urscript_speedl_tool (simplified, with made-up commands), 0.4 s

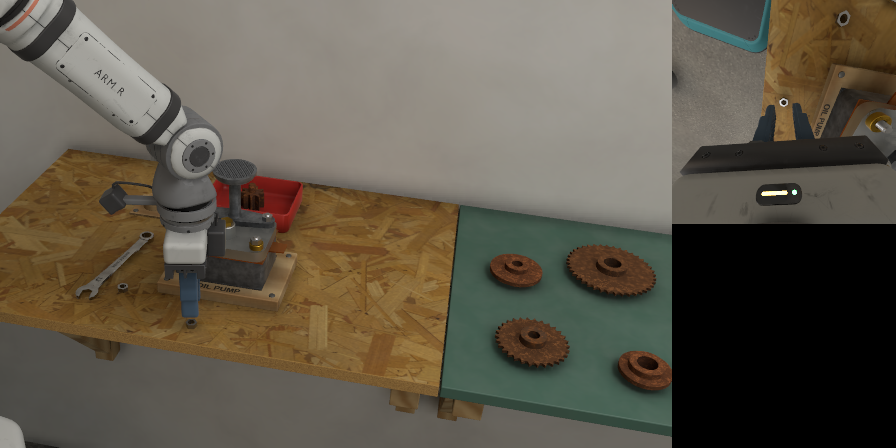R -148 643 824, 0 100 0, -7 0 100, 23. Camera 685, 3 53 85, 100 -6 0

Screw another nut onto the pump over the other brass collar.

speedl(in_tool([0.000, 0.000, 0.018, 0.00, 0.00, 0.00]), a=5)
rq_move(202)
